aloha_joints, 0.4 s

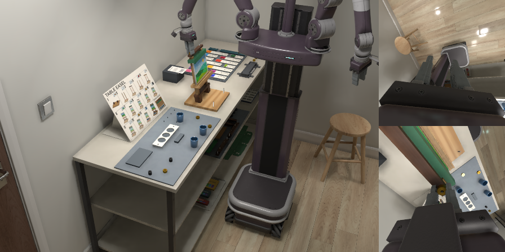R joints 93 26 34 95 -1 35 113, 42 -521 1143, 0 17 -99, 43 89 15, 20. L joints 47 6 27 123 -27 33 -142, 191 409 1224, -25 9 -96, 84 -47 -27, 40. Torso joints 978. Base. Camera 2085 365 2112, -76 -33 -56, -40 92 0
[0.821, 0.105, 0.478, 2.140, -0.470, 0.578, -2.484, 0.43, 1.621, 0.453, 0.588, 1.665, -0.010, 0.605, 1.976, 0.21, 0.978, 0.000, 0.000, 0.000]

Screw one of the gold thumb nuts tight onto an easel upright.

[0.821, 0.106, 0.478, 2.140, -0.470, 0.578, -2.484, 0.43, 1.616, 0.448, 0.590, 1.670, -0.019, 0.599, 1.998, 0.36, 0.978, 0.000, 0.000, 0.000]
